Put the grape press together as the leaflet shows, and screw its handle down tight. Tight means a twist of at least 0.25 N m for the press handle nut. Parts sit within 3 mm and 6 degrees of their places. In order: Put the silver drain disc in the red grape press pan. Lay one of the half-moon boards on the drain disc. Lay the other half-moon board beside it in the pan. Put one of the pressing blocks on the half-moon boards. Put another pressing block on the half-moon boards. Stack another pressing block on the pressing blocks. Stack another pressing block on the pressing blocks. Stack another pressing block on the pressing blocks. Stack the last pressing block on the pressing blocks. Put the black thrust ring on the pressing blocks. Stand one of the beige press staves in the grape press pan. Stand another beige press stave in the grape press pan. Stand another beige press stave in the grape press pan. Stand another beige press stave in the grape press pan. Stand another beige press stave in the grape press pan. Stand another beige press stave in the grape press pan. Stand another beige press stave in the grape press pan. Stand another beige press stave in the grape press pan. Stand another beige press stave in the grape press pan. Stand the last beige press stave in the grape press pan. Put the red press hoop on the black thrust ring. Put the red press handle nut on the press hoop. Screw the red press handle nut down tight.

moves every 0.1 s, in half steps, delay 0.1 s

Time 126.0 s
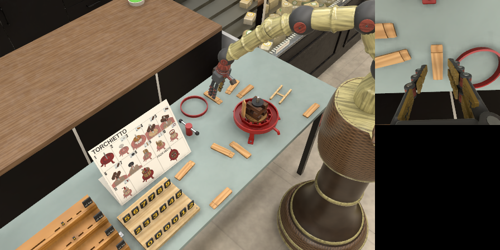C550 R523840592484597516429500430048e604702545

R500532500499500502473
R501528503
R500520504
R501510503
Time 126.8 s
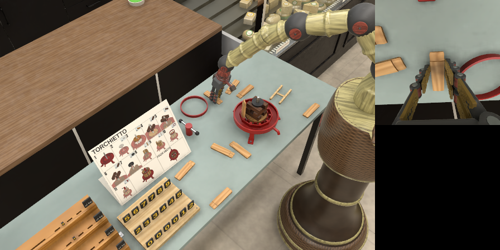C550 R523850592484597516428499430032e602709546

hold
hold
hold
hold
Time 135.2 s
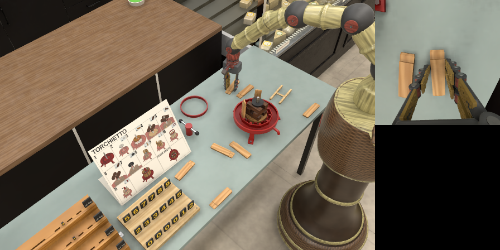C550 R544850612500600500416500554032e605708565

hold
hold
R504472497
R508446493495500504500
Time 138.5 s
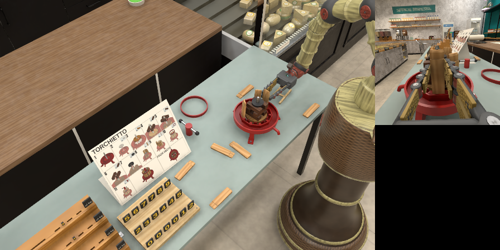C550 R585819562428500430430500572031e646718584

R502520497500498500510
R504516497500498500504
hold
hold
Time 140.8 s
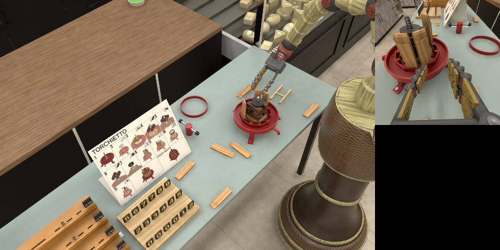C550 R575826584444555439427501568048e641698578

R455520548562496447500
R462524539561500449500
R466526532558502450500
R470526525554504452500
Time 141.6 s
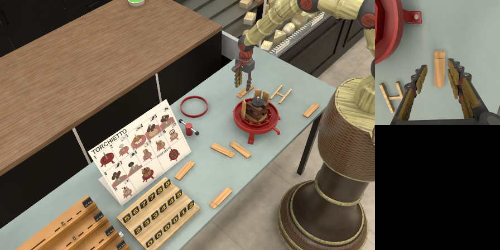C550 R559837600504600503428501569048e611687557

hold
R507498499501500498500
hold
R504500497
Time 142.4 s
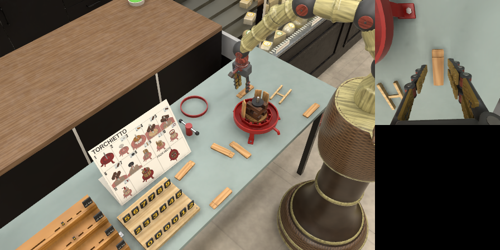C550 R559842600510599510429500571048e607692556

R506532501500502500500
R506524501
R504512500
R503502499
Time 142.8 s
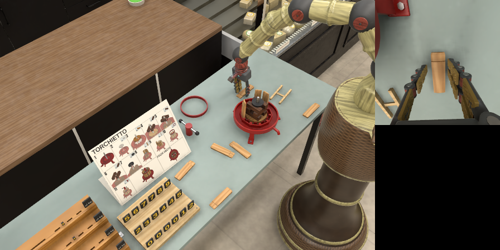C550 R560850601511599510430501572048e605697557

hold
hold
hold
hold
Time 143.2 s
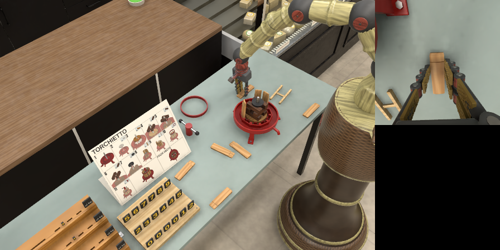C550 R560850601510599510430500572032e605698558

hold
hold
R507472495494496506500
R516448488487492511500
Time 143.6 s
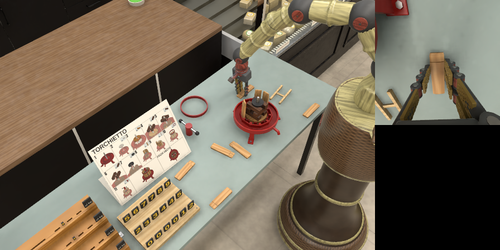C550 R560850601510599510430500572031e605698558

R527438481477490521500
R539446471466488529500
R543452472458486534500
R550456468452486537500
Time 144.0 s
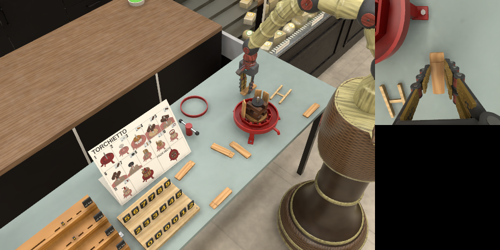C550 R565840597496600495425501567031e615686560

R555456462445484540500
R567458455440482542500
R581460449434480544500
R595470445430478543500
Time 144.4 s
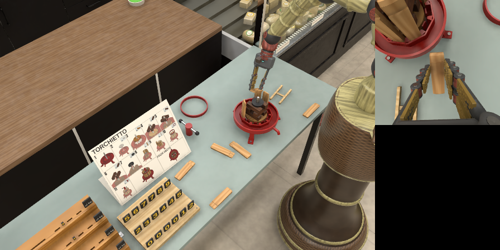C550 R577832589472586458418502557031e632685571

R602482445426474541500
R601498451429474536500
R592512458434478527500
R574518466447484521500
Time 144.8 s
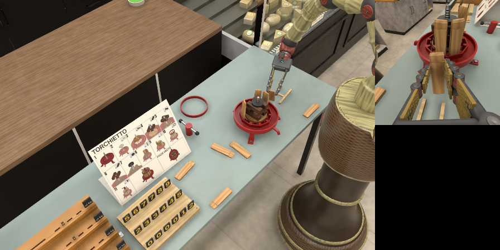C550 R599829577464538415408501540031e645713592

R548522476465490513500
R527522485483494506500
R511520492
R503514495
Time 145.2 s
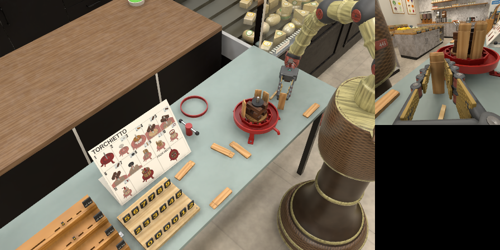C550 R608833573467515407406501533031e646727596

R501506498500500500500
Re503518490
hold
hold
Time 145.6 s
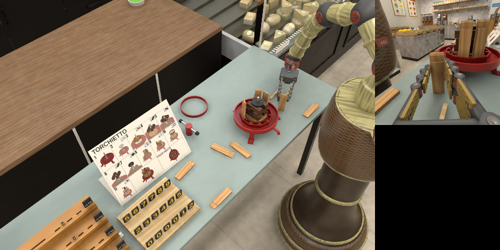C550 R608835573467513406406501533031e647731595

hold
R499502497503500499515
hold
hold
hold
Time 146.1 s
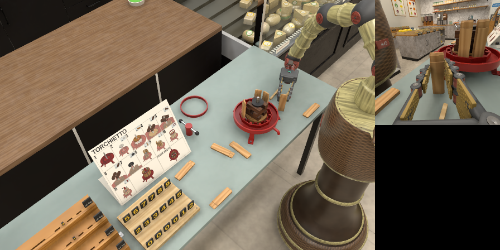C550 R608835573468514406406501533031e647731595

hold
hold
hold
hold
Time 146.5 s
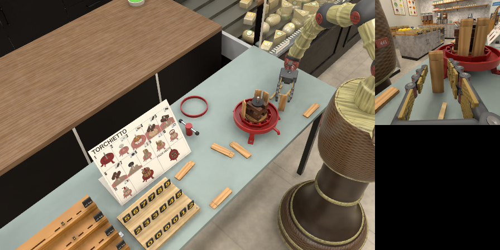C550 R608835573467515407406501533046e647731595

R507494508
R514492533
R514480545508504498484
R507462533525514489500
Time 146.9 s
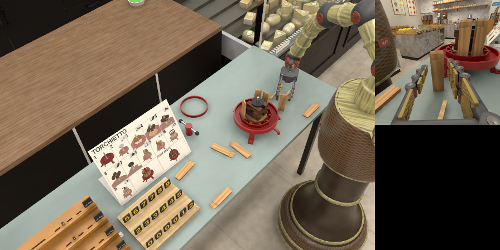C550 R609835576467515407406501533046e648731596

R498446520539520483500
R493446505543522481500
R488456498541524480500
R486462497539524479500
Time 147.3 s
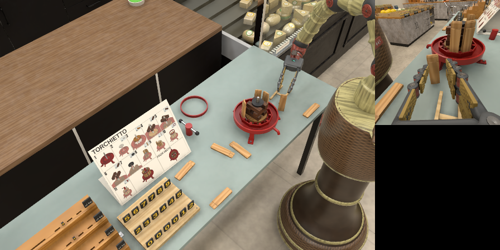C550 R609826582459540418411501546036e653706590

R486464497539526476500
R487466495539528471500
R490468490540532470500
R491468483539540462500
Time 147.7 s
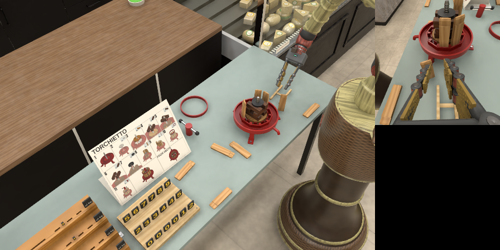C550 R606819581455569443422501563030e655680573

R496470479538548457500
R498476478533556457500
R502484476526562457500
R504492477516558463500
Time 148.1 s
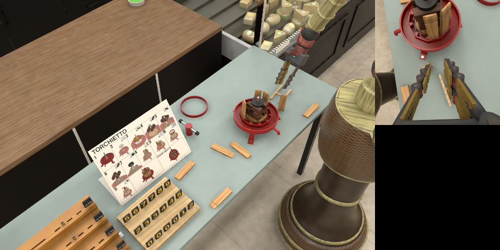C550 R605814577466592479449501586030e654658549

R503498483509548475500
R503504486504542481500
R506504485501540482500
R506504485500538484500
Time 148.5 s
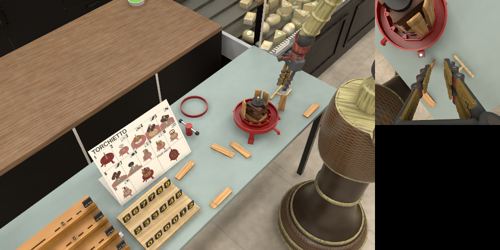C550 R606814573483598497485500599030e646649544

R506506485501536487500
R505508487500534488500
R505510487500534488500
R505508487500532488500
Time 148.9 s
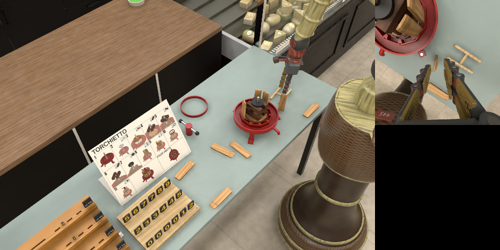C550 R606815570493600501512500599030e635646548

R504508489499530490500
R503504490497522494500
R502500497499512497500
hold
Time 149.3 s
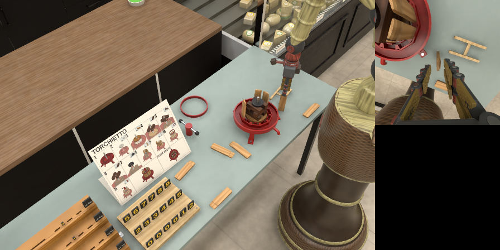C550 R607817568500600500532500595030e629647549

R503498499500500500500
hold
hold
R504516500
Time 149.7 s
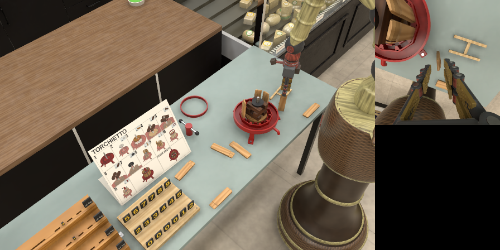C550 R607817568501600500533499594030e629648549

R506534501499500502470
R503538502
R501528503
R503514499
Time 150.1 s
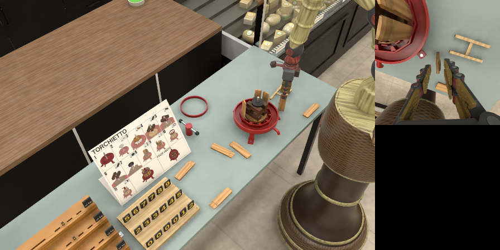C550 R607823568500600500533500594030e626652552

hold
hold
hold
R501498498
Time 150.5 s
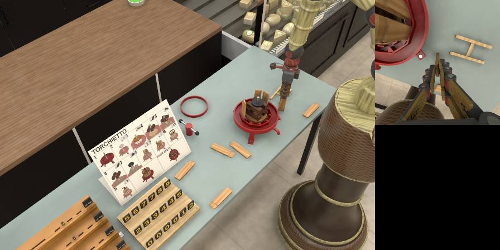C550 R607825568500600500533500594008e625654553

hold
hold
hold
R499468502500498500500
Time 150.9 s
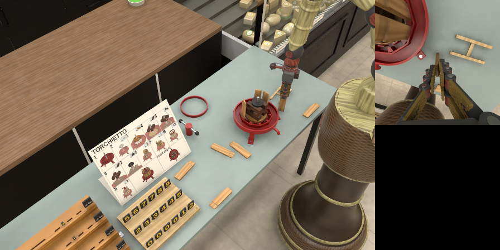C550 R607825568500600500533500594007e625654553

R493440505499492497500
R464418519498470492500
R437412531497448485500
R408414533499438486500
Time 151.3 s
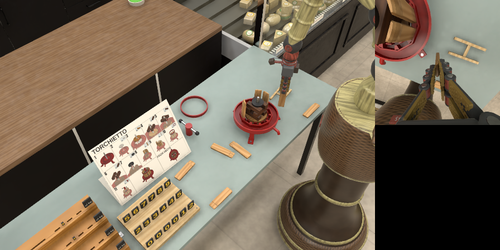C550 R604815570502600499524500597007e629647548

R392428522500438491500
R380446502498442503500
R377466482496448516500
R393492461495458518500
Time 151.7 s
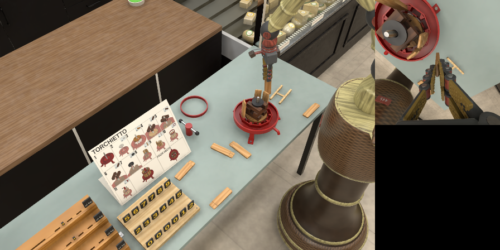C550 R581800575509600501480501598007e625644542

R415512448497468514500
R446520449498480508500
R474518460499492502500
R494510478
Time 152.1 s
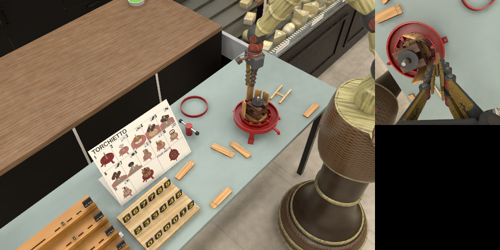C550 R563802566500600500456500590007e618647537

hold
hold
hold
hold
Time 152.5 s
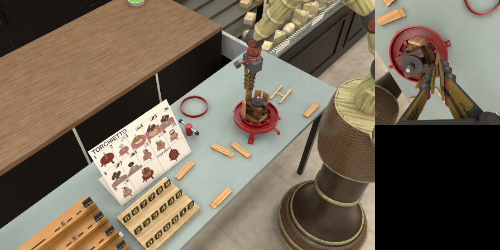C550 R561803563500600500456500590007e617648537

hold
hold
R503498502
hold
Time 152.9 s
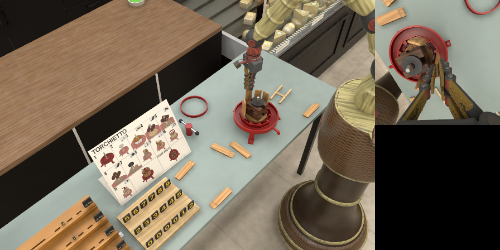C550 R561803563500600500456500590007e616648537

hold
hold
R506500497
R513504493
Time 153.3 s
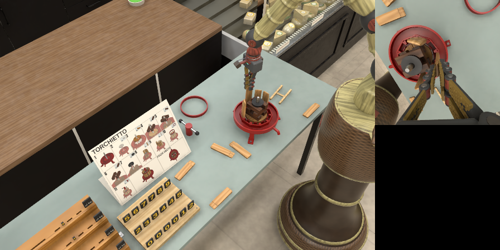C550 R562804563500600500456500590007e616648537

R510508494
R506508497
R503512499
R502514501
